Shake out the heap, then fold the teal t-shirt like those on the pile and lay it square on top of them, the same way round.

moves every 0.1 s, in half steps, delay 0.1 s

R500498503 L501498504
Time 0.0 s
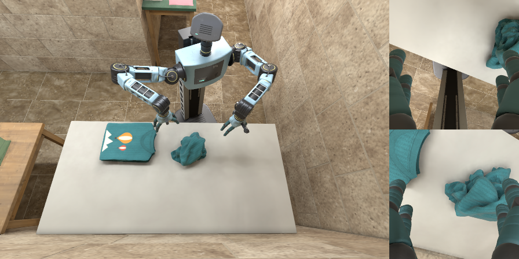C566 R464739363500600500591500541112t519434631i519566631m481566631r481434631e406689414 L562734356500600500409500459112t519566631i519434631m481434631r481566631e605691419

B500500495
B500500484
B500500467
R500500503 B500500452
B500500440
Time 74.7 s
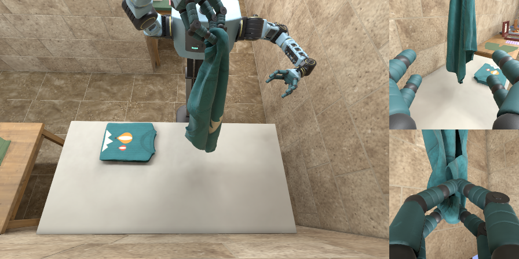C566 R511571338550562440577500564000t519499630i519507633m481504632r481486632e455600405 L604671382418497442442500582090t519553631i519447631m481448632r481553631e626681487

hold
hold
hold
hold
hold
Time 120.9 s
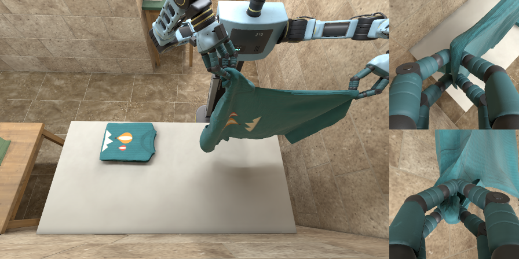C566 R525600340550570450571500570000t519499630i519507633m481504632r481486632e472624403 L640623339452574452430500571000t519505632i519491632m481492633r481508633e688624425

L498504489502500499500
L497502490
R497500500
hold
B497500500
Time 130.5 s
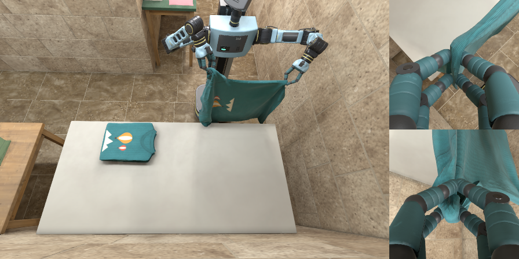C566 R525687418538583458574499567000t519500630i519507633m481504632r481486632e468699479 L641709418455576454429500571000t519505632i519491632m481492633r481508633e695702506

R501582526521506516500 L499584527
R501580526520506517500e487514509 L498582525505500496500
R499582527520506517500e486506512 L499582527
R499580527519506516500 L499582527505500496500
R499582527519506516500 L499582527
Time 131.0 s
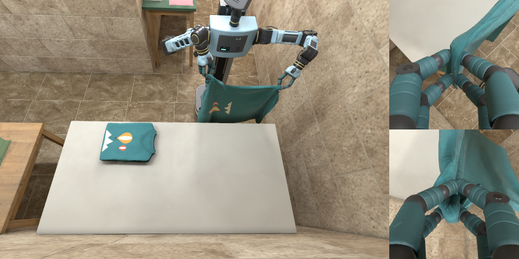C566 R525704423526592469578499563000t519500630i519507633m481504632r481486632e465702480 L641727423456579456430500571000t519505632i519491632m481492633r481508633e698709512

R501582526519506516500 L498582525505502496500
R501582526521508516500 L498582525
R501582526521508516500 L499584527505500496500
R499582527519508516500 L499582527
R501578526517506514500e500512497 L498578525503500497500
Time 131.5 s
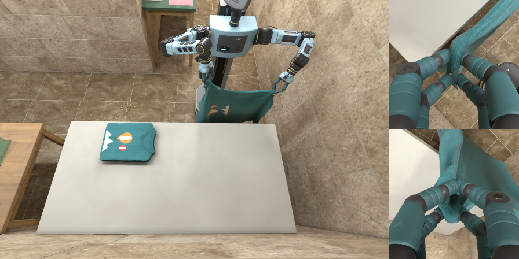C566 R525722428514597482581499559000t519500630i519507633m481504632r481486632e465706480 L641744427458581459430500571000t519505632i519491632m481492633r481508633e699715518

R498554520512504511500 L498554520
R499528511508502506500
L500508506
hold
L500500503
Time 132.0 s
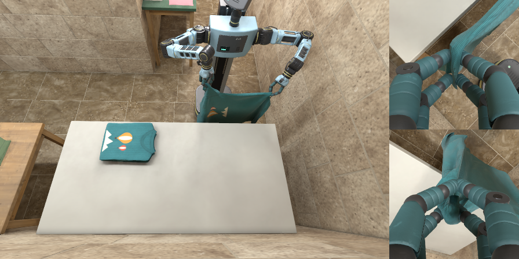C566 R525731431508599488582500557000t519500630i519507633m481504632r481486632e465707480 L641753430459582460430500571000t519505632i519491632m481492633r481508633e699717520

hold
hold
hold
R500498500 L500498500
hold
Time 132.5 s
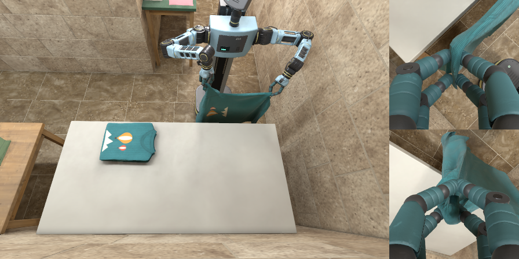C566 R525731431508599489582500557000t519500630i519507633m481504632r481486632e465707480 L641753430459582460430500571000t519505632i519491632m481492633r481508633e699717520

hold
hold
hold
hold
hold
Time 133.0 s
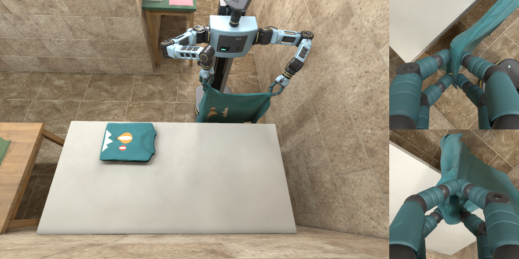C566 R525731431508599489582500557000t519500630i519507633m481504632r481486632e465706479 L641753430459582460430500571000t519505632i519491632m481492633r481508633e699717520

hold
hold
hold
hold
hold
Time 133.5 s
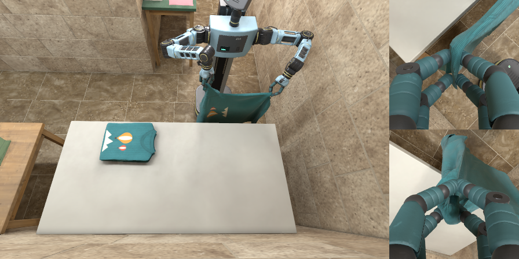C566 R525731431508599489582500557000t519500630i519507633m481504632r481486632e465706479 L641753430459582460430500571000t519505632i519491632m481492633r481508633e699717520

hold
hold
hold
hold
hold
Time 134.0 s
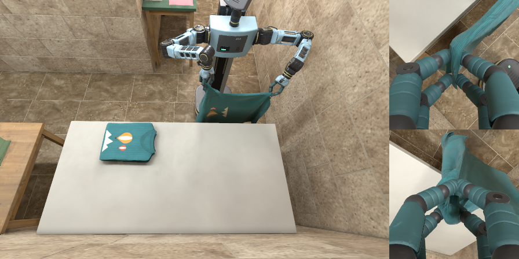C566 R525731431508599489582500557000t519500630i519507633m481504632r481486632e465706479 L641753430459582460430500571000t519505632i519491632m481492633r481508633e699717520

hold
hold
hold
hold
hold
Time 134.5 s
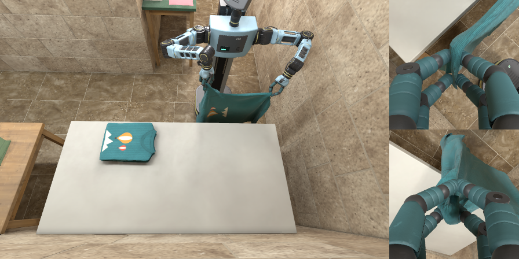C566 R525731431508599489582500557000t519500630i519507633m481504632r481486632e465706479 L641753430459582460430500571000t519505632i519491632m481492633r481508633e699717520

hold
hold
hold
hold
hold
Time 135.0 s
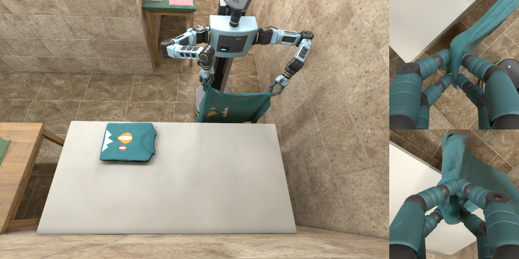C566 R525731431508599489582500557000t519500630i519507633m481504632r481486632e465706479 L641753430459582460430500571000t519505632i519491632m481492633r481508633e699717520

hold
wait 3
R498516486496500498500 L498510491
R500532469493500495500 L499522480
R499546453491500492500 L499530472
R498550449491500492500 L498532467
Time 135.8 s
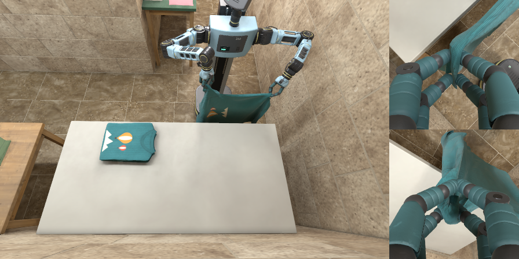C566 R525734428509599487582500557000t519500630i519507633m481504632r481486632e465708479 L641756428459582460430500571000t519505632i519491632m481492633r481508633e699716517

R498548449488502492500 L498534467
R498548449488502492500 L498532467499500498500e490484467
R500548450488502492500 L500534469
R498550449489500493500 L500532469
R500550448489500493500 L500532469
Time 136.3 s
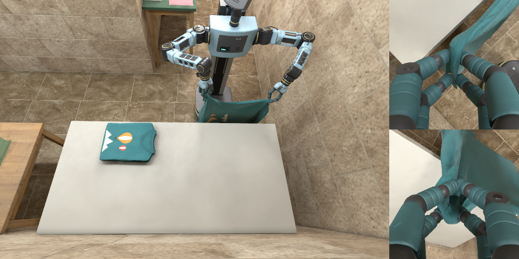C566 R526744416514597480583500557000t519500630i519507633m481504632r481486632e465713478 L641763421459582460430500572000t519505632i519491632m481492633r481508633e698713511

R500550448488500492500 L500532469
R500550448488500492500 L498532467
R498550449488500492500 L500534469
R498548449488500492500 L498532470
R500548450488502492500 L499530472
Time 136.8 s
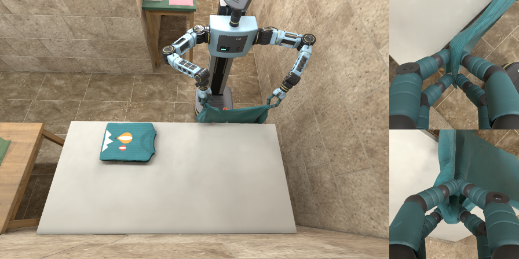C566 R526755405519594473582500557000t519500630i519507633m481504632r481486632e466718477 L641770414459582460430500571000t519505632i519491632m481492633r481508633e695712504

R500546450485502492500 L499528472
R498546452485502492500 L499528472
R497546450485500492500 L499528472
R497546450487500490500 L499528472
R498548452487500490500 L499528472
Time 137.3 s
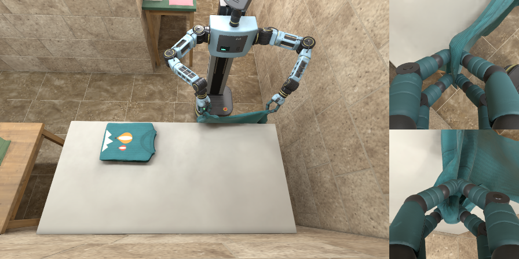C566 R526765394524591465582500557000t519500630i519507633m481504632r481486632e468723475 L641776407459582460430500571000t519505632i519491632m481492633r481508633e693713497

R500546450485500489500 L499528472
R498548452484500490500 L498528473
R498546452485500492500 L499528474
R497546450485502492500 L501528473
R498544452487502490500 L499526474
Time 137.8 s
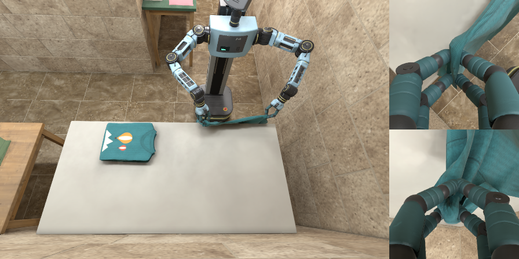C566 R526774383530585457582500557000t519500630i519507633m481504632r481486632e471729474 L640783401459582460430500572000t519505632i519491632m481492633r481508633e689714491

R500532466 L500518482
hold
hold
hold
hold
